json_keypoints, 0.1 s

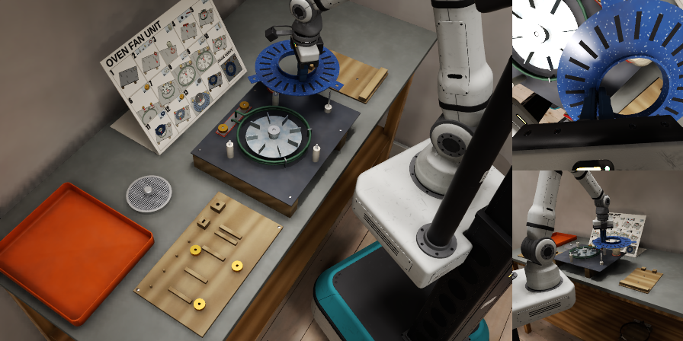R 466 153 183, 0 0 -100, 94 -35 0, 3. Base. Camera -401 826 1170, 52 -32 -79, -52 -85 0
{"arm": {"points": [466.1, 153.7, 302.9, 455.0, 157.4, 182.9, 477.0, 149.3, 182.9]}, "base": [0.0, 0.0, 0.000]}

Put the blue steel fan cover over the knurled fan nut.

{"arm": {"points": [418.7, 193.1, 301.7, 409.2, 196.1, 181.7, 428.1, 189.4, 181.7]}, "base": [-0.1, 0.0, 0.001]}
